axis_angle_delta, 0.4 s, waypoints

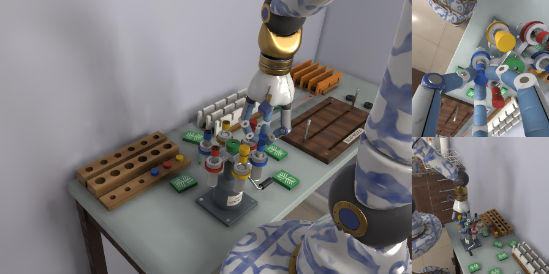R 322 -129 220, 0 0 -100, 100 -2 0, 14, tips 0 -14 146, 14 8 146, -14 7 146. Base. Camera -12 408 653, 55 -60 -58, -71 -70 5

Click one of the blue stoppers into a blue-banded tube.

position: 0.0 0.0 -0.8; rotation: -0.24 0.13 -0.96 0.2; gripper: 1.7; thumb: 0.0 2.6 -1.6; index: -3.1 -1.8 -2.4; middle: 3.0 -1.7 -2.3
base: 0.0 0.0 0.0
